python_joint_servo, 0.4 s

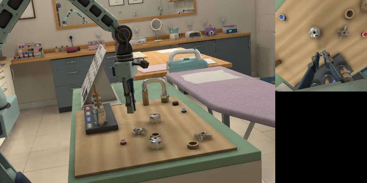R joints -3 34 1 102 -1 43 31, 533 33 75, 2 0 -100, -44 -90 0, 17. Torso joints 377. Base. Camera 365 -1171 436, 16 96 -24, 98 -19 -10
arm.servo_j([-0.051, 0.595, 0.022, 1.773, -0.023, 0.758, 0.536])
arm.gripper.move(0.017)
torso.move(0.377)
base.move(0.000, 0.000, 0.000)

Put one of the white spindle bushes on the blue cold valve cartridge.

arm.servo_j([-0.116, 0.363, 0.031, 1.922, -0.020, 0.849, 0.609])
arm.gripper.move(0.009)
